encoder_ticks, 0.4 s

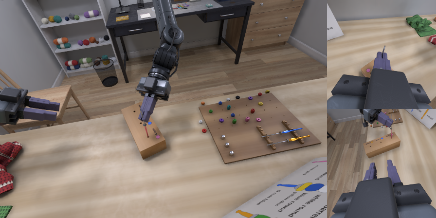R joints 2 68 -65 99 -20 28 10, 211 -225 191, 6 85 -52, 100 -7 0, 30. L joints -34 -7 -3 88 -32 0 -27, 291 25 142, 70 -57 -42, -63 -78 0, 2. Torso joints 786. Base. Camera 648 17 512, -70 14 -70, 29 95 -10
2072,2825,1309,3177,1823,2364,2158,30,1660,1973,2019,3054,1679,2048,1740,2,786,0,0,2048

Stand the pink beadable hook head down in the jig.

2073,2824,1309,3177,1822,2364,2158,30,1693,1980,2018,2984,1683,2084,1728,0,786,0,0,2048
